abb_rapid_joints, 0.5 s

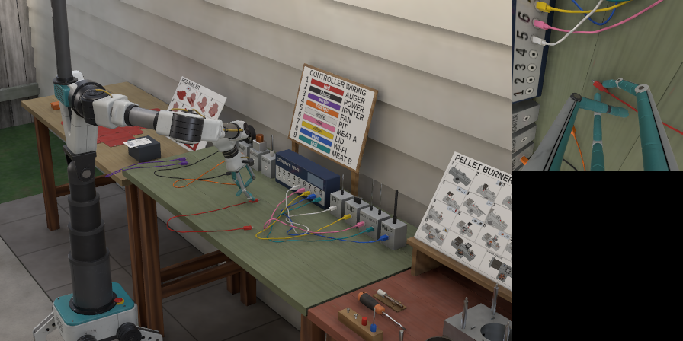R joints 95 66 -114 104 -115 55 57, 568 -346 31, 41 -7 -91, -90 14 -42, 46, tips 0 53 154, 15 9 200, -15 9 200. Torso joints 415. Base. Camera -788 -2753 1330, 45 80 -40, 87 -50 0
MoveAbsJ [95.3,66.3,-114.4,103.7,-115.3,54.6,56.8], vmax, fine, tool0;
g_MoveTo 46.2;
Set_thumb [0.0,53.2,154.5];
Set_index [15.4,9.2,200.2];
Set_middle [-15.1,8.6,199.6];
Set_torso [414.8];
Set_base [0.0,0.0,0.0];

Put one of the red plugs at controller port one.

MoveAbsJ [93.5,65.0,-114.4,101.7,-116.1,52.9,57.1], vmax, fine, tool0;
g_MoveTo 46.1;
Set_index [15.2,9.7,200.2];
Set_middle [-15.2,8.7,199.6];
Set_base [0.1,0.0,0.0];
